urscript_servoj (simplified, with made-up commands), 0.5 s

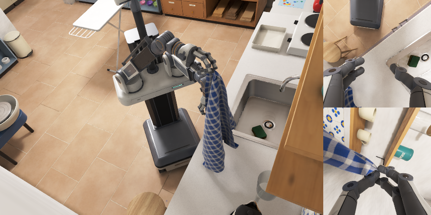R joints -27 135 248 0 -51 -23, 688 152 1649, 89 45 -9, -10 39 92, 0, tips 0 -2 145, 12 9 148, -12 -4 145. L joints 7 108 26 0 -108 -92, 473 220 1090, 0 1 -100, -8 100 1, 54, tips 0 36 145, 12 -35 147, -12 -35 146. Torso joints 689. Camera 1329 -107 2336, -62 4 -78, 28 94 -17
right: servoj([-0.4693, 2.3606, 0.248, -0.0062, -0.8821, -0.4003])
right: rq_move(255)
right: set_thumb([0.000, -0.002, 0.145])
right: set_index([0.012, 0.009, 0.148])
right: set_middle([-0.012, -0.004, 0.145])
left: servoj([0.1141, 1.8810, 0.026, -0.0062, -1.8800, -1.6056])
left: rq_move(145)
left: set_thumb([0.000, 0.036, 0.145])
left: set_index([0.012, -0.035, 0.147])
left: set_middle([-0.012, -0.035, 0.146])
set_torso([0.689])

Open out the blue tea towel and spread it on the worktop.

right: servoj([-0.4665, 2.3613, 0.247, -0.0023, -0.8822, -0.4029])
right: set_thumb([0.000, 0.025, 0.126])
right: set_index([0.012, -0.019, 0.133])
right: set_middle([-0.012, -0.022, 0.133])
left: servoj([0.1099, 1.8826, 0.026, -0.0063, -1.8815, -1.6018])
